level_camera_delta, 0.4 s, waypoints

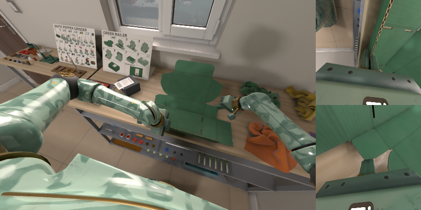R 345 522 396, -35 81 47, -81 -51 27, 0. L 50 516 260, 42 89 17, 29 -31 91, 3. Base. Head 17 52. Camera 563, 0 78 62, 100 0 0

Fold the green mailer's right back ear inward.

R481487446503501501500 L501499500500500499497 B500500500 E499500
